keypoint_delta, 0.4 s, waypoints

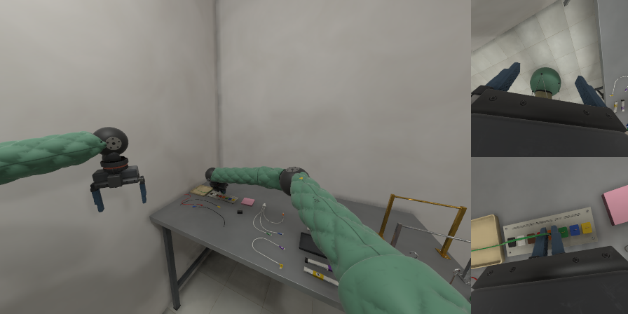R -83 531 993, 26 82 51, 89 0 -46, 9. L -375 293 467, 0 100 0, 90 0 43, 110. Camera 587, 0 27 96, 100 0 0

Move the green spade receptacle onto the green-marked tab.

R516504492507499496492499504 L500500500
